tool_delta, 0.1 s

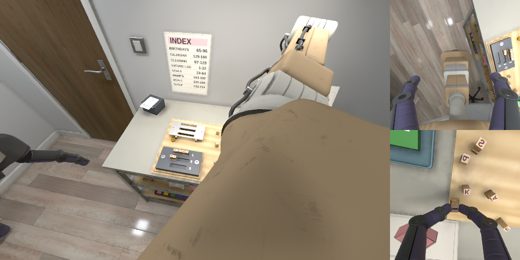R 341 618 506, 0 100 0, -100 0 9, 9, tips 0 -13 145, 0 12 146. L -290 289 87, 0 100 0, 50 0 87, 126, tips 0 75 146, 0 -74 147. Base. Head -60 50. Camera 698, 0 77 64, 100 0 0

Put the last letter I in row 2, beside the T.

R515534476500500486491t500513494i500482492 L500500500 B500500500 E501500
